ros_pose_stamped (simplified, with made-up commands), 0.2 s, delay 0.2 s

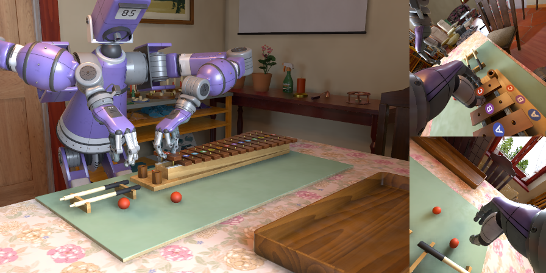R 560 -152 152, 0 0 -100, 96 26 0, 36, tips 15 22 125, 24 73 126, 6 73 126, -10 41 66. L 414 54 104, 0 0 -100, -18 98 0, 23, tips 16 -27 124, 24 -65 126, 6 -66 125, -10 -43 56. Base. Camera 1517 -529 448, -82 53 -23, 55 84 0
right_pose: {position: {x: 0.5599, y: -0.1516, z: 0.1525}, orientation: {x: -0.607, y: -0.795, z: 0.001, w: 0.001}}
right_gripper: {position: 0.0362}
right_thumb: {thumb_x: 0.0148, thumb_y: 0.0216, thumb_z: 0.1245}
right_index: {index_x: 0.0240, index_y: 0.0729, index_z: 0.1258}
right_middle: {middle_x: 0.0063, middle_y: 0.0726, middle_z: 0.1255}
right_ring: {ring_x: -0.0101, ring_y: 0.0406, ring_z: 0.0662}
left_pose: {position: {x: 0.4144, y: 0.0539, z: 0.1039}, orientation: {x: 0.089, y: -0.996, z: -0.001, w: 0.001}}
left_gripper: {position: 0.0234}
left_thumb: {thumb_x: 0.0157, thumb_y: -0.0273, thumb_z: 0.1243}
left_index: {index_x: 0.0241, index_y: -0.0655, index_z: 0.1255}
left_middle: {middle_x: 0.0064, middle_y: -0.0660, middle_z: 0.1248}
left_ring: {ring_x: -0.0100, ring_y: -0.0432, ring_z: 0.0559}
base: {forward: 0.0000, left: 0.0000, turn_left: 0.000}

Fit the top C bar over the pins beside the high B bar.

right_pose: {position: {x: 0.5598, y: -0.1513, z: 0.1522}, orientation: {x: -0.607, y: -0.795, z: 0.001, w: 0.001}}
right_gripper: {position: 0.0364}
right_thumb: {thumb_x: 0.0149, thumb_y: 0.0212, thumb_z: 0.1246}
right_index: {index_x: 0.0240, index_y: 0.0732, index_z: 0.1258}
right_middle: {middle_x: 0.0064, middle_y: 0.0730, middle_z: 0.1261}
right_ring: {ring_x: -0.0101, ring_y: 0.0406, ring_z: 0.0658}
left_pose: {position: {x: 0.4133, y: 0.0558, z: 0.0950}, orientation: {x: 0.092, y: -0.996, z: -0.001, w: 0.001}}
left_gripper: {position: 0.0089}
left_thumb: {thumb_x: 0.0170, thumb_y: -0.0394, thumb_z: 0.1213}
left_index: {index_x: 0.0231, index_y: -0.0583, index_z: 0.1236}
left_middle: {middle_x: 0.0061, middle_y: -0.0615, middle_z: 0.1233}
left_ring: {ring_x: -0.0100, ring_y: -0.0428, ring_z: 0.0559}
base: {forward: -0.0001, left: 0.0002, turn_left: 0.000}
